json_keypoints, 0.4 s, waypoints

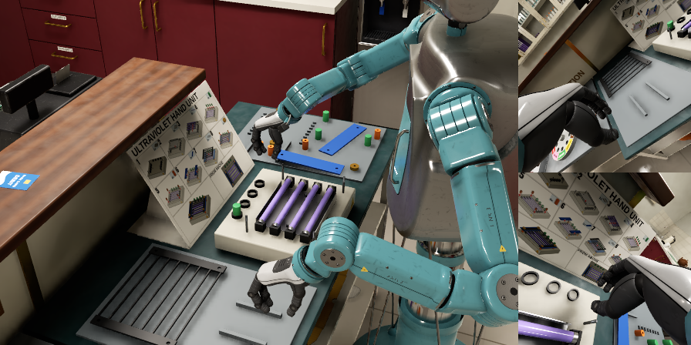R 468 -166 155, 0 1 -100, 87 -50 0, 28, tips 15 26 124, 24 69 125, 6 68 125. L 349 441 203, 0 0 -100, -98 18 0, 30, tips 15 -24 124, 23 -69 125, 7 -70 125. Base. Camera 227 1266 1070, 15 -81 -56, -99 -17 -2
{"right": {"points": [468.1, -167.4, 275.1, 447.5, -154.5, 155.2, 489.0, -178.1, 155.0], "thumb": [15.0, 25.6, 124.1], "index": [24.3, 68.8, 125.5], "middle": [5.9, 67.9, 125.2]}, "left": {"points": [349.4, 441.0, 323.2, 324.6, 445.1, 203.2, 374.0, 436.2, 203.2], "thumb": [14.8, -24.1, 124.3], "index": [23.5, -68.9, 125.3], "middle": [6.8, -69.6, 125.1]}, "base": [0.0, 0.0, 0.000]}

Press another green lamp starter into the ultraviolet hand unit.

{"right": {"points": [421.5, -308.0, 274.1, 403.6, -291.1, 154.3, 438.1, -324.3, 154.0], "thumb": [14.6, 25.7, 124.3], "index": [24.3, 68.0, 125.5], "middle": [6.8, 67.9, 125.2]}, "left": {"points": [349.2, 440.7, 323.1, 324.7, 444.9, 203.1, 373.6, 436.0, 203.1], "thumb": [15.0, -24.8, 124.2], "index": [23.4, -69.1, 125.2]}}
